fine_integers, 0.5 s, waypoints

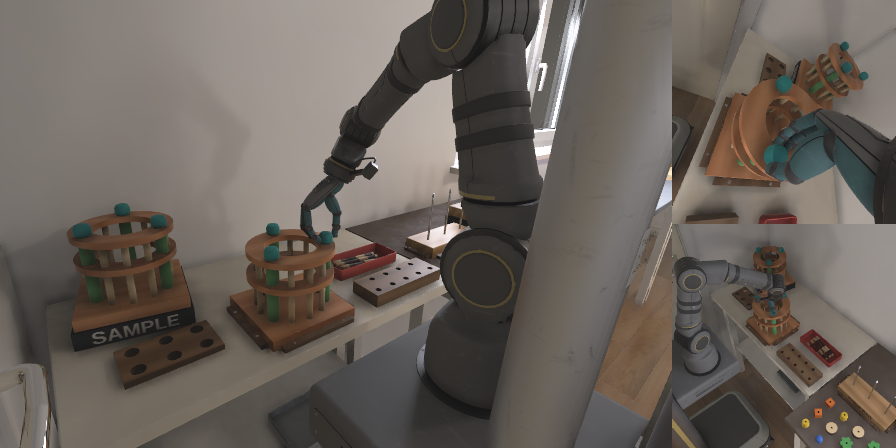R 416 -22 171, -11 -19 -98, 49 85 -22, 20, tips 11 22 104, 20 55 106, 5 55 105. Base. Camera -122 392 442, 73 -60 -34, -62 -78 3
41599,-2232,17121,-7923,-29649,3225,2044,1109,2194,10445,2026,5489,10560,483,5508,10549,0,0,0

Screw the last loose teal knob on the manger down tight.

41654,-2346,17087,-22207,-19820,2164,525,1427,3593,10094,1922,4769,10331,472,4856,10328,-8,-4,0
